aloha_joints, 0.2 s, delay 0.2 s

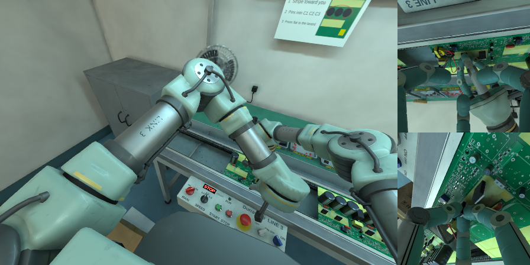R joints 89 2 -128 55 -99 106 -161, 512 -98 88, -34 -36 -87, 94 -15 -30, 0, tips 0 -11 145, 2 4 144, -8 4 144. L joints 103 -6 -118 115 -147 82 -148, 431 -78 176, 51 -17 -84, -14 95 -27, 36, tips 0 26 133, 22 -13 133, -22 -13 133. Torso joints 355. Base. Head 22 42. Camera 100 74 670, 69 26 -68, 38 -93 3
[1.802, -0.112, -2.061, 2.011, -2.566, 1.436, -2.587, 0.25, 0.000, 0.026, 0.133, 0.022, -0.013, 0.133, -0.022, -0.013, 0.133, 1.548, 0.031, -2.232, 0.965, -1.735, 1.845, -2.814, 0.00, 0.000, -0.011, 0.145, 0.002, 0.004, 0.144, -0.008, 0.004, 0.144, 0.355, 0.000, 0.000, 0.000, 0.385, 0.734]

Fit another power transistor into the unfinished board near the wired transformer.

[1.804, -0.112, -2.060, 2.013, -2.566, 1.438, -2.585, 0.25, 0.000, 0.026, 0.133, 0.022, -0.013, 0.133, -0.022, -0.013, 0.133, 1.553, 0.040, -2.229, 0.987, -1.734, 1.837, -2.798, 0.00, 0.000, -0.011, 0.145, 0.003, 0.005, 0.144, -0.008, 0.004, 0.144, 0.355, 0.000, 0.000, 0.000, 0.384, 0.734]
